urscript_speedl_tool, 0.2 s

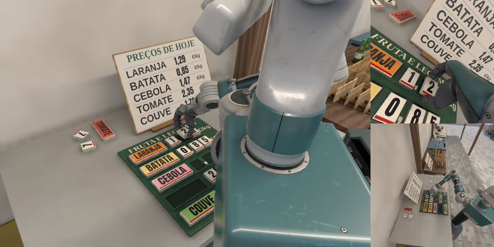R 14 607 815, -1 100 0, -63 -1 78, 41, tips 15 18 124, 24 74 125, 7 74 125, -10 43 56, -22 42 51. Base. Camera 1536, 2 58 82, 100 -3 0

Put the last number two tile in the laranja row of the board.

speedl(in_tool([0.010, 0.008, 0.002, 0.00, 0.00, 0.00]), a=5)
rq_move(185)
set_thumb([0.000, 0.000, 0.000])
set_index([0.000, 0.000, 0.000])
set_middle([0.000, 0.000, 0.000])
set_ring([0.000, 0.000, 0.000])
set_little([0.000, 0.000, 0.000])
set_base([0.000, 0.000, 0.00])
